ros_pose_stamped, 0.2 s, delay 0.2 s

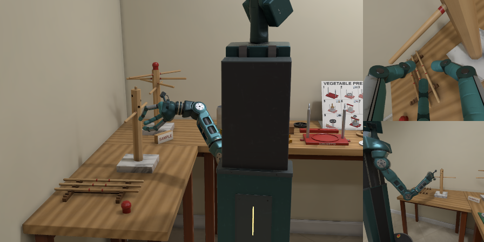R 327 504 252, -7 88 -48, 30 -44 -85, 32, tips 0 -24 152, 21 12 152, -21 12 153. Base. Camera -1475 -69 778, 94 21 -27, 21 -98 -3
pose: {position: {x: 0.3273, y: 0.5041, z: 0.2523}, orientation: {x: -0.846, y: -0.147, z: -0.045, w: 0.510}}
gripper: {position: 0.0323}
thumb: {thumb_x: 0.0000, thumb_y: -0.0243, thumb_z: 0.1525}
index: {index_x: 0.0209, index_y: 0.0121, index_z: 0.1522}
middle: {middle_x: -0.0215, middle_y: 0.0124, middle_z: 0.1527}
base: {forward: 0.0000, left: 0.0000, turn_left: 0.000}

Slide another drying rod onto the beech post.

pose: {position: {x: 0.2834, y: 0.5069, z: 0.2243}, orientation: {x: -0.857, y: -0.273, z: -0.070, w: 0.432}}
gripper: {position: 0.0328}
thumb: {thumb_x: 0.0000, thumb_y: -0.0247, thumb_z: 0.1530}
index: {index_x: 0.0210, index_y: 0.0126, index_z: 0.1524}
middle: {middle_x: -0.0218, middle_y: 0.0121, middle_z: 0.1528}
